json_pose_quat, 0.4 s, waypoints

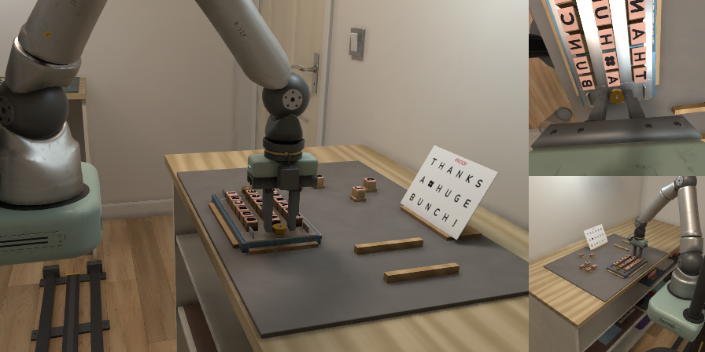R 434 -180 48, 0 0 -100, 100 -7 0, 31. Base. Camera 137 -979 411, 30 90 -31, 95 -31 3
{"arm": {"position": [0.434, -0.180, 0.048], "rotation": [0.003, -0.731, -0.682, -0.001], "gripper": 0.031}, "base": [0.000, 0.000, 0.000]}

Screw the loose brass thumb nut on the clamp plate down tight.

{"arm": {"position": [0.435, -0.180, 0.048], "rotation": [0.003, -0.415, -0.910, 0.001], "gripper": 0.026}}
